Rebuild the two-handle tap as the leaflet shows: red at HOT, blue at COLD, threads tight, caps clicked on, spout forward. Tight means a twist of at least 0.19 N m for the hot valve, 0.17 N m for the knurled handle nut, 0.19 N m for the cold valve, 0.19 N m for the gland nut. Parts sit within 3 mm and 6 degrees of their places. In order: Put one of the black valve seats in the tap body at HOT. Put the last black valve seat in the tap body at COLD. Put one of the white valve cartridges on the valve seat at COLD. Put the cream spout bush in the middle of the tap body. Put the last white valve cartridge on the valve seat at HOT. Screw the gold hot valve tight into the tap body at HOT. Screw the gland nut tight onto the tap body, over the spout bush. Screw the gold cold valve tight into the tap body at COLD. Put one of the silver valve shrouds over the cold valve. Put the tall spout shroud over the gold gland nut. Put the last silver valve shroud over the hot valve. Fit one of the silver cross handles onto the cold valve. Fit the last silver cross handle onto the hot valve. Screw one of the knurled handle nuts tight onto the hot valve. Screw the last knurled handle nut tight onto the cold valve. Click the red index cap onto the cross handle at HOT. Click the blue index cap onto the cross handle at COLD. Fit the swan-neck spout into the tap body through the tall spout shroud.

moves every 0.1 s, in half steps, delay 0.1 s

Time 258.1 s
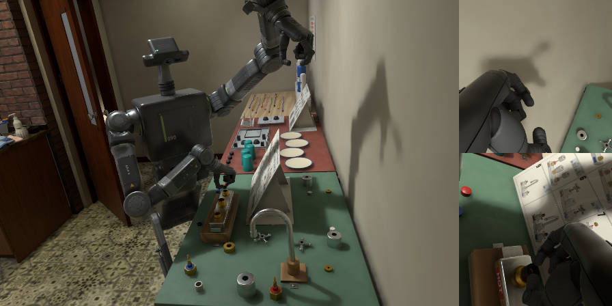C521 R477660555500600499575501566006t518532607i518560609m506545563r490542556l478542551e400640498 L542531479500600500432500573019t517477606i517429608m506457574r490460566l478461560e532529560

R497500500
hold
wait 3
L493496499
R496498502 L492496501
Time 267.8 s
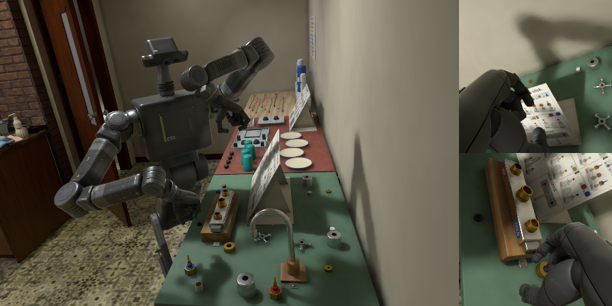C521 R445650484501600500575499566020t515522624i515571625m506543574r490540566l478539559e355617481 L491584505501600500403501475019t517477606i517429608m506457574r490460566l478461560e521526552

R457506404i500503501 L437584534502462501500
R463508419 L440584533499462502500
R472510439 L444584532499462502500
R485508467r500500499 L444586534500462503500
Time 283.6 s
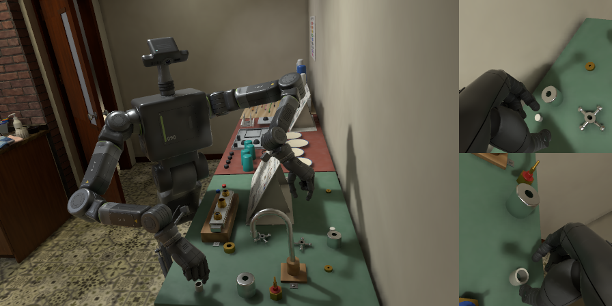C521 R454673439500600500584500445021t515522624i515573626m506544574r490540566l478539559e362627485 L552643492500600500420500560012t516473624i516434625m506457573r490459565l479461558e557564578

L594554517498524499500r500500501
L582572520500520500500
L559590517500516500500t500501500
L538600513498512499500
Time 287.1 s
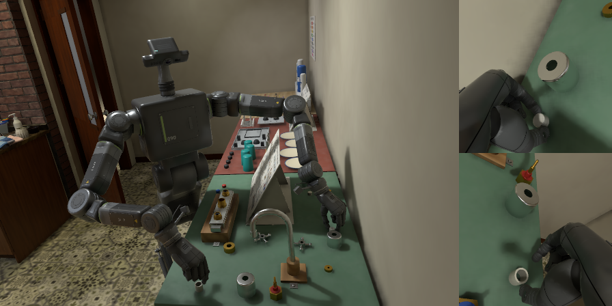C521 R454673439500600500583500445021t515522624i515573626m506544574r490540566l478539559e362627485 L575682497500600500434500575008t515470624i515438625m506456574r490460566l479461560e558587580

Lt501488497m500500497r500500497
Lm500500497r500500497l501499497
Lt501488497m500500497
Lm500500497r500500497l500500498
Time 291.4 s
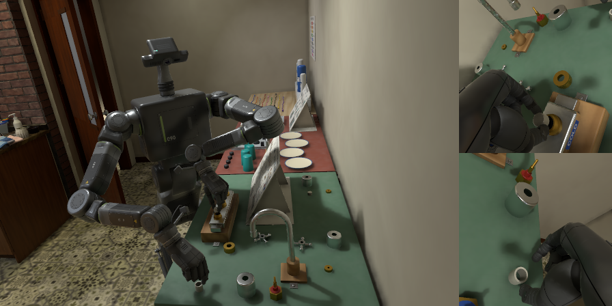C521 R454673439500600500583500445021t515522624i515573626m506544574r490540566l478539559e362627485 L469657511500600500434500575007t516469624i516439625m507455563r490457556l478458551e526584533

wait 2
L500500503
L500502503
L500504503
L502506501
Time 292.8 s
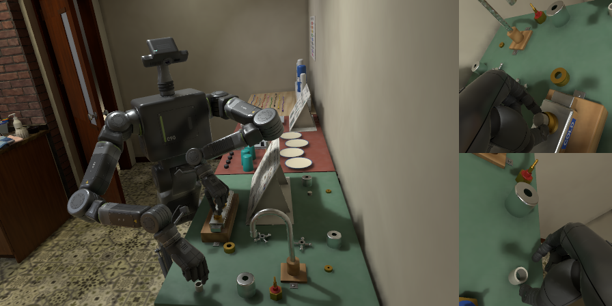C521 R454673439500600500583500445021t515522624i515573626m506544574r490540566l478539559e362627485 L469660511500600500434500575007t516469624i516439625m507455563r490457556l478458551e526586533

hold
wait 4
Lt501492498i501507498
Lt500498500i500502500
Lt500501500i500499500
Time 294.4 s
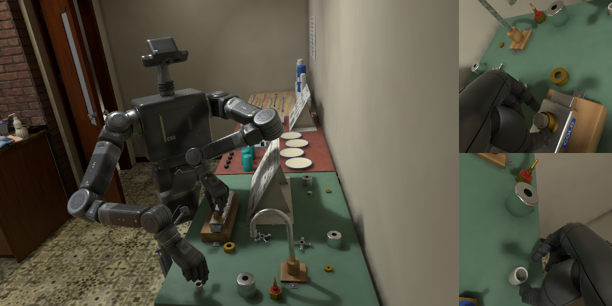C521 R454673439500600500583500445021t515522624i515573626m506544574r490540566l478539559e362627485 L469660511500600500434500575016t515475624i516431625m507457568r490459560l478460554e526586533

Li499500500m499499504r500501505l500500503
Lr500500502
Lm500500502r500500502l501500502
Lm500500501r500500501l501500502
R500502503
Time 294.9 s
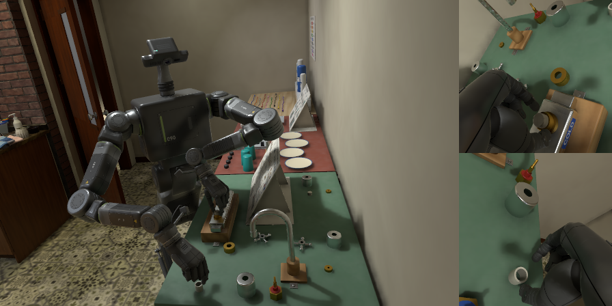C521 R454673439500600500583500445021t515522624i515573626m506544574r490540566l478539559e362627485 L469660511500600500434500575017t515475624i515431625m506457573r490460566l478460558e526586533

R501516506 Ll500500501
R502528507
R502530507
R502524504
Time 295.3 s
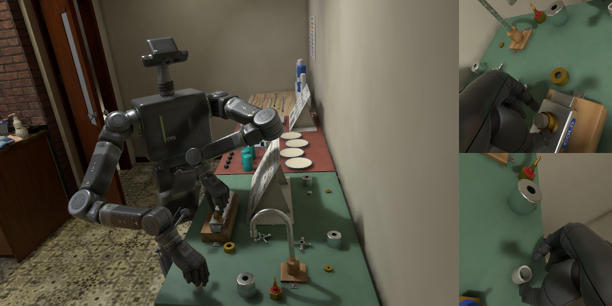C521 R454677439500600500583500445021t515522624i515573626m506544574r490540566l478539559e363628486 L469660511500600500434500575017t515476624i515431625m506457574r490460566l478460559e526586533

R500512503
hold
hold
Rt500503500i500496500
Rt500504500i500495500
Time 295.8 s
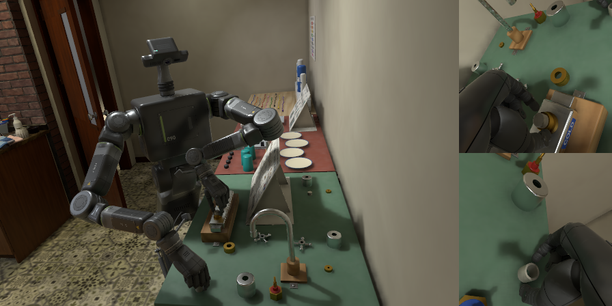C521 R454680440500600500583500445021t515522624i515573626m506544574r490540566l478539559e363629487 L469660511500600500434500575017t515476624i515431625m506457574r490460566l478460559e526586533

Rt500504500i500494500
Rt500504500i500494500
Ri500494500
Rt500503500i500494500
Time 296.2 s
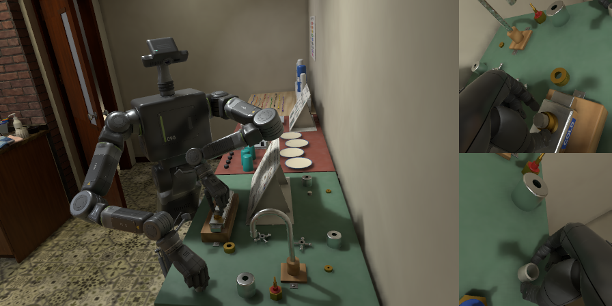C521 R454680440500600500583500445013t515527624i516565626m506544574r490540566l478539559e363629487 L469660511500600500434500575017t515476624i515431625m506457574r490460566l478460559e526586533

Rt499503500i500494500
Rt500503500i500496499
Rt500508498i501491497m500500497r500500498l501500499
Rt501514496i502487495r500500497l501500497
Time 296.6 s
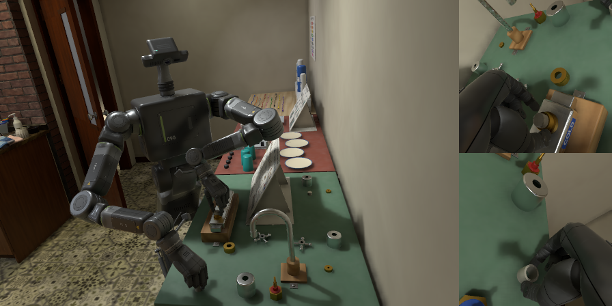C521 R454680440500600500583500445011t515527625i515562626m506544574r490540566l478539559e363629487 L469660511500600500434500575017t515476624i515431625m506457574r490460566l478460559e526586533

Ri502487495m500500497r500500497
Rt501516496i502486496m500500497r500500497l501500497
Rm500500497r500500497
Rm500500497r500500497l500501498
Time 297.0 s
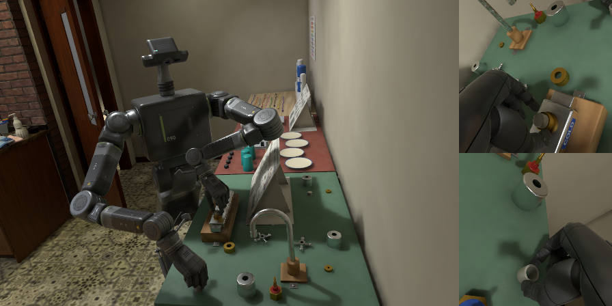C521 R454680440500600500583500445009t515529624i515561626m506544570r490540562l479539555e363629487 L469660511500600500434500575017t515476624i515431625m506457574r490460566l478460559e526586533

Ri502485495m500500497r500500497l500500498
hold
Rm500500497r500501497l500501498
R503498503
Rm500500497
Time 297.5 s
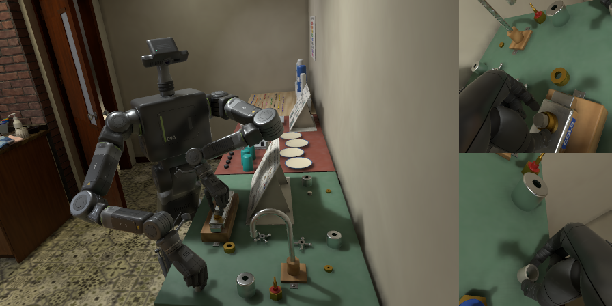C521 R454680440500600500583500445009t515529624i515562626m507544567r490540558l479540553e363629487 L469660511500600500434500575017t515476624i515431625m506457574r490460566l478460559e526586533

R502496504
Rm500501498r500501499l500501499
hold
Lt500501500i500499500
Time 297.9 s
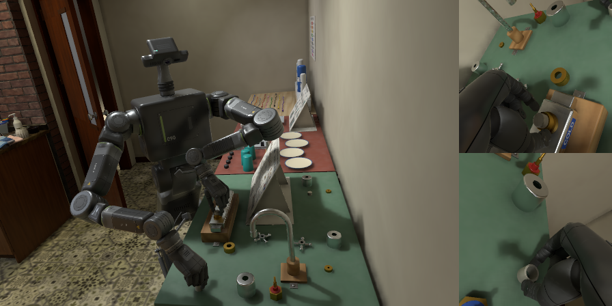C521 R454680440500600500583500445009t515529624i515562626m507545563r490541557l478541551e363629487 L469660511500600500434500575017t515476624i515431625m506457574r490460566l478460559e526586533

R501478511i503485495r499502499 L503472503
R505452525 L505436504
R511436550 L510406503500496500500
R515436574e494498501 L518396507500490500500e516414513
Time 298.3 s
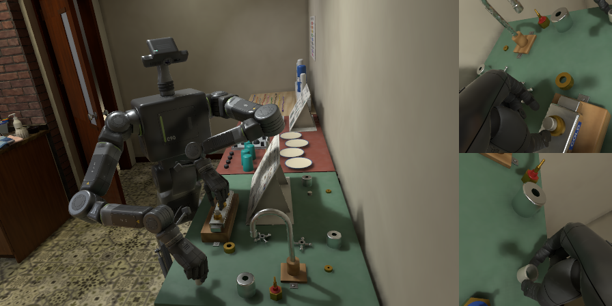C521 R455674443500600500583500445010t515529624i516562626m507545563r490543556l478542551e362628486 L469652511500600500433500575018t515476624i515430626m506457574r490460566l478460559e527583533

R517442591e496502502 L529390508500486500500e512378520
R517448596 L539392509500480500500e511358534
R518454602 L551398510500472500500e518378551
R519458603 L564406513500466500500e525394567
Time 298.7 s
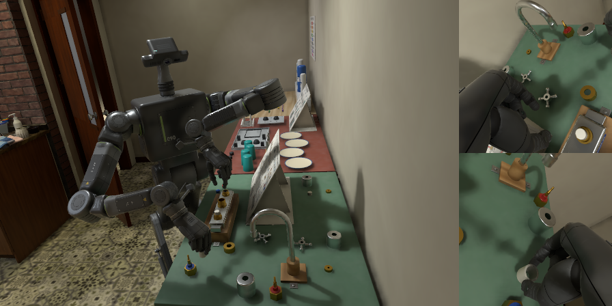C521 R458662461501600499583499445009t515529624i516562626m507545563r490543556l478542551e361629487 L476629512500600500425500566018t515476624i515430626m506457574r490460566l478460559e530560538

R521462604 L574418516500462500500e530418574
R522462603 L582426520500458500500e532436578
R521466604t502515496 L588438525500452500500e528444580
R519470603 L590450529501450498500e524452579
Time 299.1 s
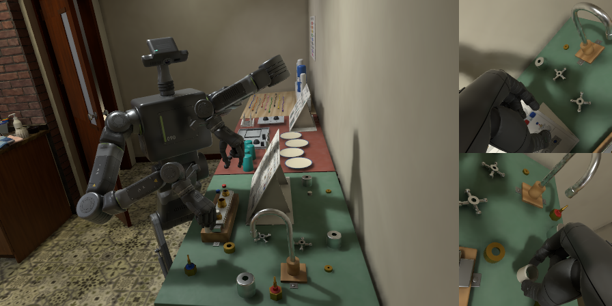C521 R463655483501600500583499444009t515529624i516562626m507545563r490543556l478542551e367632488 L492613515500600499409500542018t515476624i515430626m506457574r490460566l478460559e536542553

R518472605 L593460532501446498500e519460578
R520474606 L593470537501444498500e523478573
R520474606 L594480540500444500500e531498566
R520478606 L593492544500444500500e535514562
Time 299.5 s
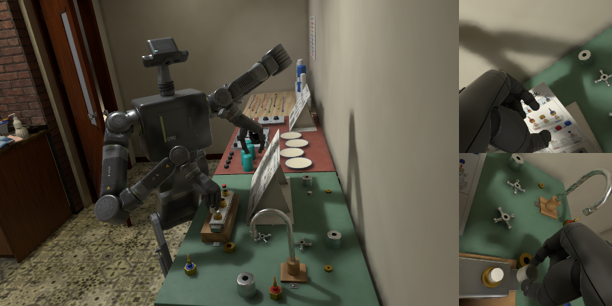C521 R467649505501600500583499444010t515529624i516562626m507545563r490543556l478542551e379637491 L512606522500600499400500504018t515476624i515430626m506457574r490460566l478460559e542534569

R520486606e583516531 L593502547501444498500e533522558
R520494606e584504524 L589510552501444498500e532528556
R516506588e563500520 L585518554501444498500e530532555
R509522562 L580526554501444498500e528536554
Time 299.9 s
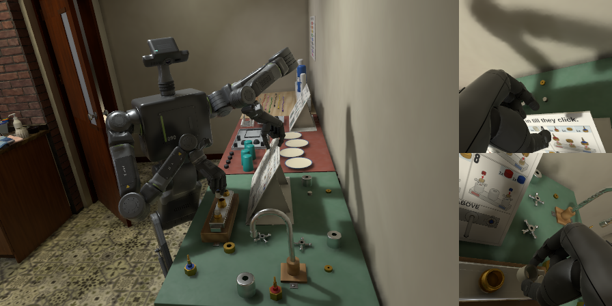C521 R472647527500600500583499445010t515529624i516562626m507545563r490543556l478542551e397640497 L531607532499600499407499463018t515476624i515430626m506457574r490460566l478460559e549538583

R502524532 L576536556501446498500e525540551
R498516512t503515496i501485495 L571542558501448498500
R497510500 L566550559501450498500
R498508499 L563560559501452498500
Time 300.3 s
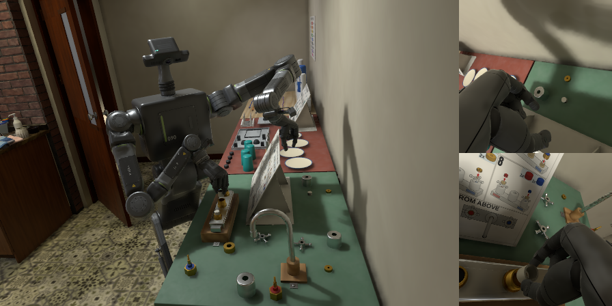C521 R473652533500600500583500445010t517529624i515561626m507545563r490543556l478542551e400642501 L550617545499600500431499427018t515476624i515430626m506457574r490460566l478460559e556549597

R498504499 L559568558501456498500
L556574555498458499500
L550580553498462499500
L541586548501466498500e509556530
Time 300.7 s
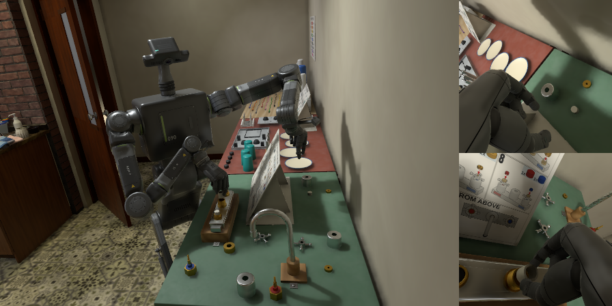C521 R473652533500600500583500445010t517529624i515561626m507545563r490543556l478542551e400642501 L561630556499600499454499411018t515476624i515430626m506457574r490460566l478460559e559557604

Rt500515496 L534592543501470498500e508560519
L529598537500474500500e506556515
L524602530498478499500e505554507
L518606525498484499500e505550494
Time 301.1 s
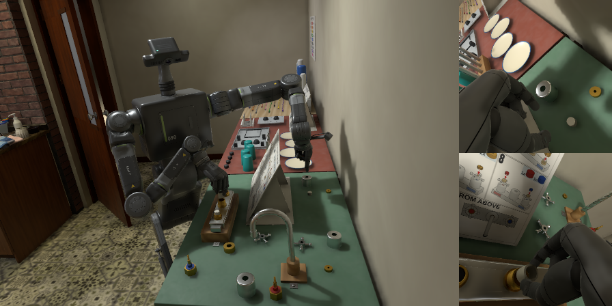C521 R473652533500600500583500445009t517529624i515561626m507545563r490543556l478542551e400642500 L568651564499600500474500404018t515476624i515430626m506457574r490460566l478460559e561569609

Re503500503 L512596517498490499500e503546487
L505586509500494500500
L500564503
L500540500
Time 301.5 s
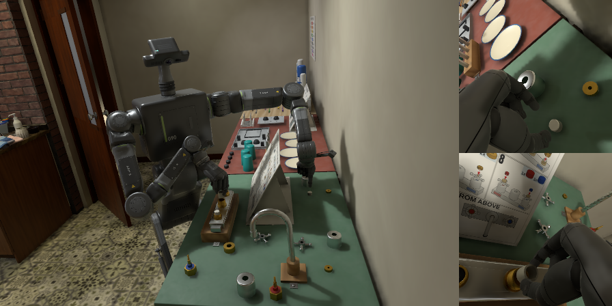C521 R473652533500600500583500445009t517529624i515561626m507545563r490543556l478542551e400642501 L571672568500600500481500402018t515476624i515430626m506457574r490460566l478460559e561579604

Rt499515496 L499520502
Le499510504
hold
hold
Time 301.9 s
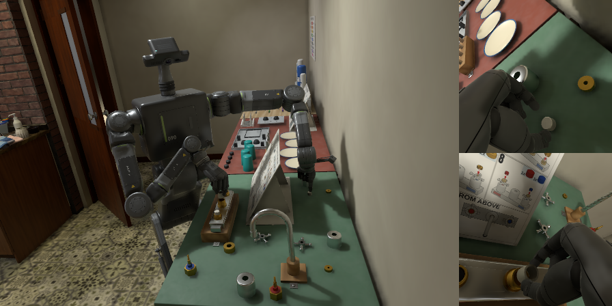C521 R473652533500600500583500445010t516529624i515561626m507545563r490543556l478542551e400642501 L571675568500600500480500402018t515476624i515430626m506457574r490460566l478460559e561581604

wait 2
L497496497
R495500496 L495496496
hold
L497498497
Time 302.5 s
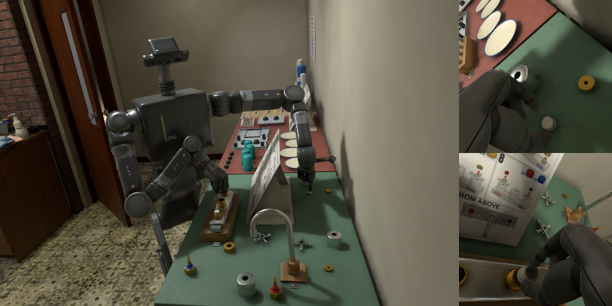C521 R473653532500600500583500445010t515529624i515561626m507545563r490543556l478542551e399642500 L571675568500600500480500402018t515476624i515430626m506457574r490460566l478460559e561581604

R497498500
hold
hold
R499500502
R499502502
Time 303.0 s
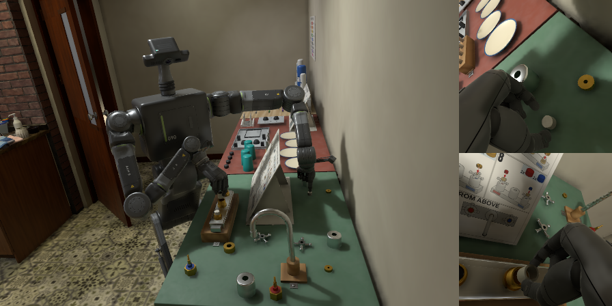C521 R473653532500600500583500445010t515529624i515561626m507545563r490543556l478542551e399642500 L571675567500600500480500402018t515476624i515430626m506457574r490460566l478460559e561581604

R497506500
R497508500
R497508500
R497508500
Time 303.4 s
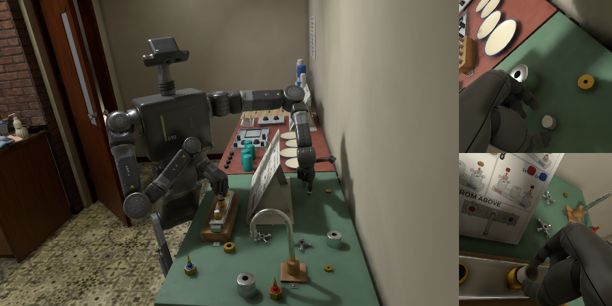C521 R473654533500600500583500445010t515529624i515561626m507545563r490543556l478542551e398642501 L571675567500600500480500402018t515476624i515430626m506457574r490460566l478460559e561581604

R498508499
R498508499
R498508499
R498498499
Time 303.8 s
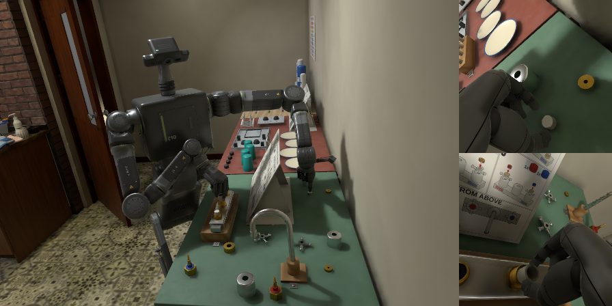C521 R473656533500600500583500445009t515529624i515562626m507545563r490543556l478542551e397643501 L571675567500600500480500402018t515476624i515430626m506457574r490460566l478460559e561581604

hold
hold
hold
hold
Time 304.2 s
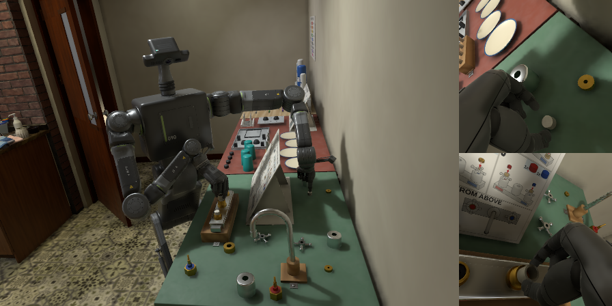C521 R473656533500600500583500445009t515529624i515561626m507545563r490543556l478542551e397643501 L571675567500600500480500402018t515476624i515430626m506457574r490460566l478460559e561581604

hold
Rt501517495i503483494
R497500500t503526490i505475489
R496500502t503528489i505472487
Rt503529489i506471487
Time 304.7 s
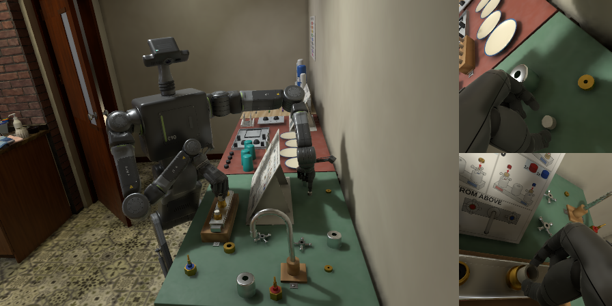C521 R473656533500600500583500445009t515529624i515561626m507545563r490543556l478542551e397643501 L571675567500600500480500402018t515476624i515430626m506457574r490460566l478460559e561581604

R497500500
hold
R498502499
hold
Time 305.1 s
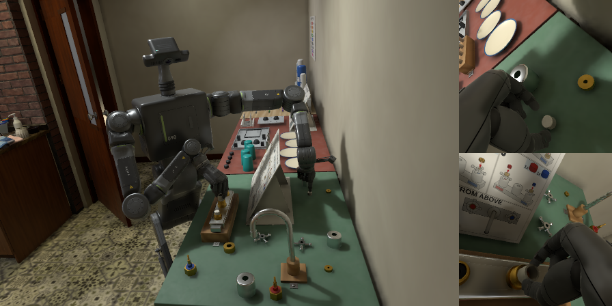C521 R472656533500600500583500445008t515530624i515561626m507545563r490543556l478542551e397643501 L571675567500600500480500402018t515476624i515430626m506457574r490460566l478460559e561581604

R498500499
R500500500
hold
R499500502
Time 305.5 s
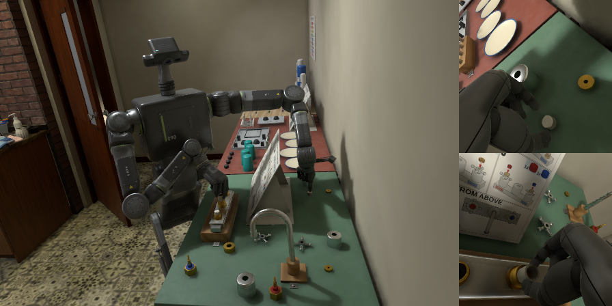C521 R473656533500600500583500445008t515530624i515561626m507545563r490543556l478542551e397643501 L571675567500600500480500402018t515476624i515430626m506457574r490460566l478460559e561581604

hold
hold
R496500502
hold
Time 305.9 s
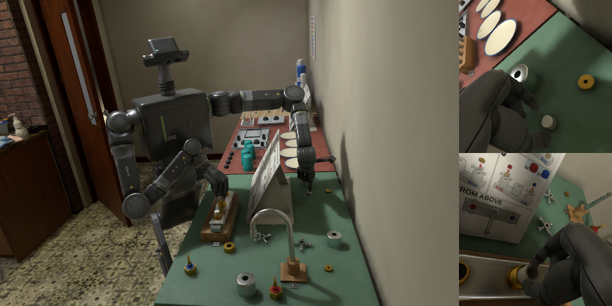C521 R473656533500600500583500445008t515530624i515561626m507545563r490543556l478542551e397643501 L571675567500600500480500402018t515476624i515430626m506457574r490460566l478460559e561581604

R497500500
hold
hold
hold
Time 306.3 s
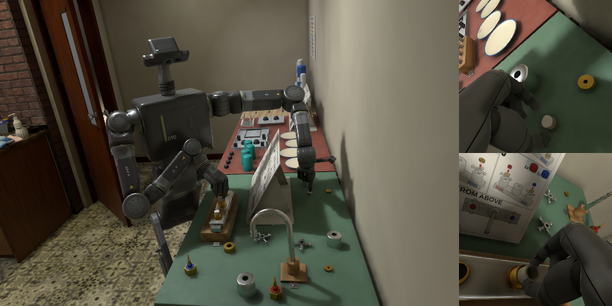C521 R473656533500600500583500445008t515530624i515561626m507545563r490543556l478542551e397643501 L571675567500600500480500402018t515476624i515430626m506457574r490460566l478460559e561581604

R498502499
R497502500
hold
hold
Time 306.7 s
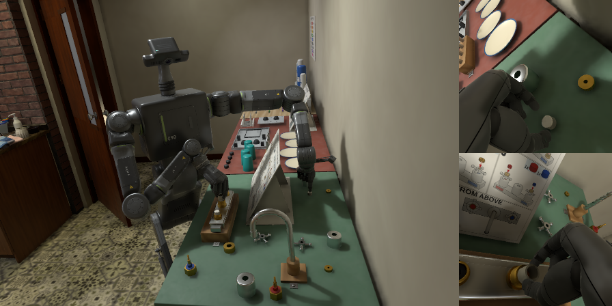C521 R472656533500600500583500445008t515530624i515561626m507545563r490543556l478542551e397643501 L571675567500600500480500402018t515476624i515430626m506457574r490460566l478460559e561581604

hold
R497502500
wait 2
R498502499
hold
R497500500
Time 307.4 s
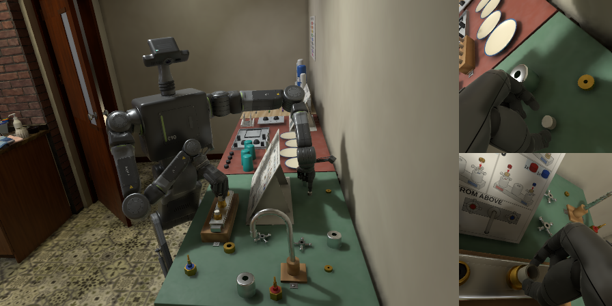C521 R473656533500600500583500445008t515530624i515561626m507545563r490543556l478542551e397643501 L571675567500600500480500402018t515476624i515430626m506457574r490460566l478460559e561581604

R497498500
hold
R496498499
R496494502
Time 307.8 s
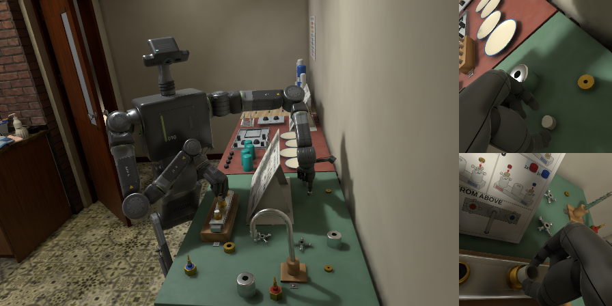C521 R473656533500600500583500445008t515530624i515561626m507545563r490543556l478542551e397643501 L571675567500600500480500402018t515476624i515430626m506457574r490460566l478460559e561581604

R499496502
R500500503
R500504500
hold
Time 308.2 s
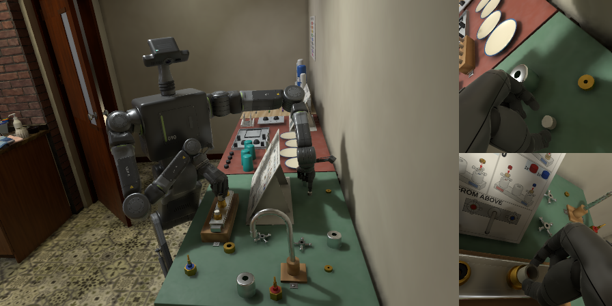C521 R473656533500600500583500445008t515530624i515561626m507545563r490543556l478542551e397643501 L571675567500600500480500402018t515476624i515430626m506457574r490460566l478460559e561581604

R498502499
R498502499
R500500497t505529489
R501498496
hold
R500496497
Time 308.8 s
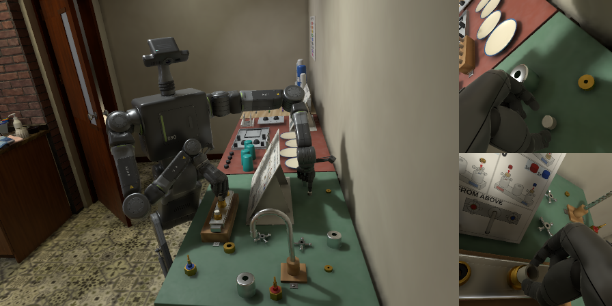C521 R473656533500600500583500445009t515529624i515561626m507545563r490543556l478542551e397643501 L571675567500600500480500402018t515476624i515430626m506457574r490460566l478460559e561581604

R499496494
R498498499
R497502503
R497504503
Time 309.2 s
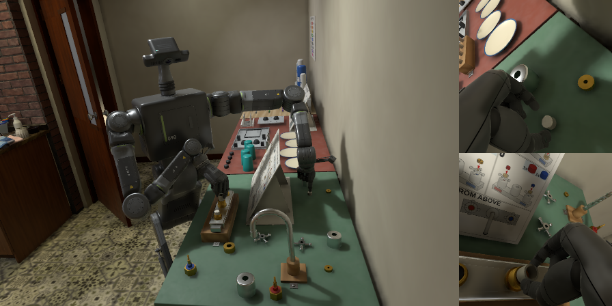C521 R473655532500600500583500445009t517529624i515561626m507545563r490543556l478542551e397643501 L571675567500600500480500402018t515476624i515430626m506457574r490460566l478460559e561581604

hold
R497504500
R498504499t501529489
R495500496
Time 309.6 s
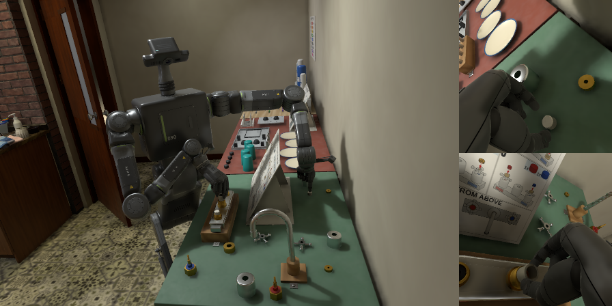C521 R473656533500600500583500445009t517529624i515561626m507545563r490543556l478542551e397643501 L571675567500600500480500402018t515476624i515430626m506457574r490460566l478460559e561581604

R493498497
hold
R496496502
hold
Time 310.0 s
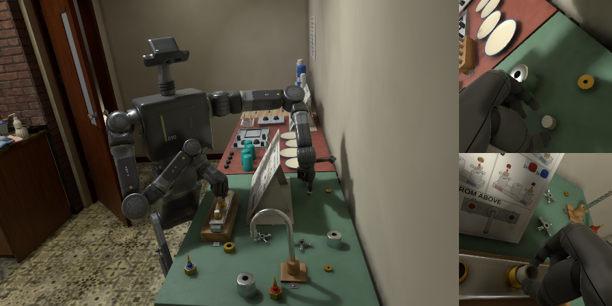C521 R472656532500600500583500445008t516530624i515561626m507545563r490543556l478542551e396643501 L571675567500600500480500402018t515476624i515430626m506457574r490460566l478460559e561581604

R496498502
R498502499
hold
R498502499
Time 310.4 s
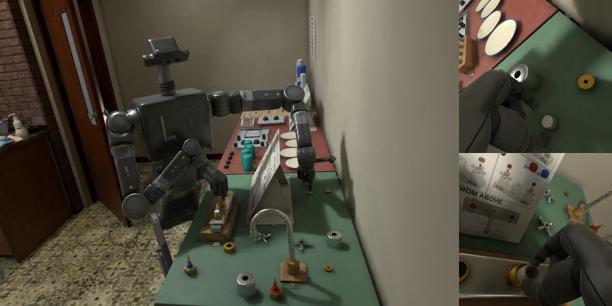C521 R472656533500600500583500445008t516530624i515561626m507545563r490543556l478542551e396643501 L571675567500600500480500402018t515476624i515430626m506457574r490460566l478460559e561581604

R498504499
hold
hold
R497502500
R497500500
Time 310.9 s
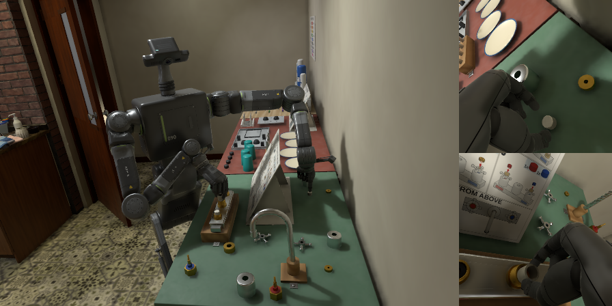C521 R472656533500600500583500445008t516530624i515561626m507545563r490543556l478542551e396643501 L571675567500600500480500402018t515476624i515430626m506457574r490460566l478460559e561581604

R499498502
R500498503
R500498503
R500496503
